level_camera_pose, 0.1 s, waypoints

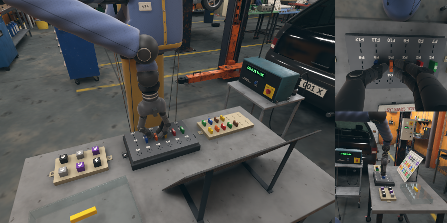R -51 542 621, 6 100 2, 94 -6 33, 15, tips 0 -19 176, 15 18 178, -15 18 178. Base. Camera 620, 0 57 82, 100 0 0
R487636405506600502594494533015t500500500i500500500m500500500 B500500500

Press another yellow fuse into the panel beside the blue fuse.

R491630407506600502594494533013t500501500i500499500m500499500
